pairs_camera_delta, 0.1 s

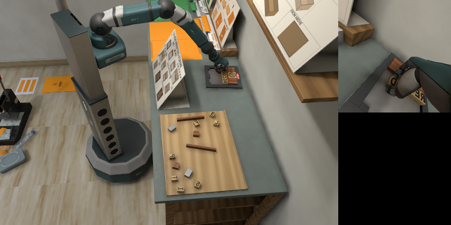R 336 -277 1709, -2 55 83, 100 3 0, 14, tips 16 28 124, 16 68 125, 7 45 63. Base. Camera 1172, 0 -63 -77

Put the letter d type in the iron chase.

position x=+0 y=+0 z=+0 rotation rx=+0.1 ry=+0.0 rz=+0.0 grip=-14 thumb thumb_x=+0 thumb_y=+6 thumb_z=-1 index index_x=+1 index_y=-7 index_z=-1 middle middle_x=+0 middle_y=+0 middle_z=+1 | base forward=+0 left=+0 turn_left=+0.0
